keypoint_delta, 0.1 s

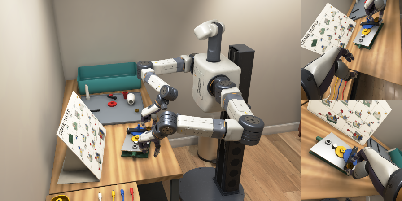R -31 839 1334, 0 100 -1, -100 0 9, 10, tips 15 29 125, 16 65 125, 6 45 63, -10 42 56, -22 42 51. L -20 793 1058, 0 100 0, 78 0 -63, 40, tips 15 -20 124, 23 -75 125, 6 -75 125, -10 -41 65, -22 -39 59. Base. Camera 926, -1 45 89, 100 2 0

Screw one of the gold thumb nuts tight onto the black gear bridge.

R499500499487500497512500510t501508498i501493499m500500500r500501500l501500500 L500501500503499498496499503t500500500i500500500m500500500r500500500l500500499 B500500500
